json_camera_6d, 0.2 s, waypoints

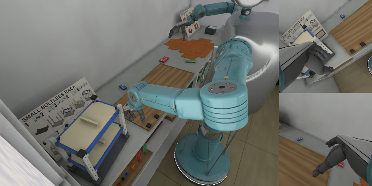R 280 -414 1189, -20 91 37, -80 -37 48, 96, tips 15 -12 123, 21 106 124, 4 106 125. L -9 120 749, 32 75 58, 78 14 -61, 41, tips 15 -19 125, 21 -75 125, 4 -75 125. Base. Camera 835, -6 -76 -65
{"right": {"position": [0.280, -0.414, 1.189], "rotation": [-0.571, 0.205, -0.795, -0.798, -0.370, 0.477], "gripper": 0.096, "thumb": [0.015, -0.012, 0.123], "index": [0.021, 0.106, 0.124], "middle": [0.004, 0.106, 0.125]}, "left": {"position": [-0.009, 0.120, 0.749], "rotation": [0.535, -0.650, 0.539, 0.780, 0.135, -0.611], "gripper": 0.041, "thumb": [0.015, -0.019, 0.125], "index": [0.021, -0.075, 0.125], "middle": [0.004, -0.075, 0.125]}, "base": [0.000, 0.000, 0.000]}

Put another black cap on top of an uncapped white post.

{"right": {"position": [0.280, -0.414, 1.189], "rotation": [-0.570, 0.205, -0.795, -0.798, -0.370, 0.477], "gripper": 0.096, "thumb": [0.015, -0.012, 0.123], "index": [0.021, 0.106, 0.124], "middle": [0.004, 0.106, 0.125]}, "left": {"position": [0.027, 0.114, 0.791], "rotation": [0.577, -0.636, 0.512, 0.739, 0.140, -0.659], "gripper": 0.041, "thumb": [0.016, -0.019, 0.125], "index": [0.021, -0.075, 0.125], "middle": [0.004, -0.075, 0.125]}, "base": [0.000, 0.000, 0.000]}
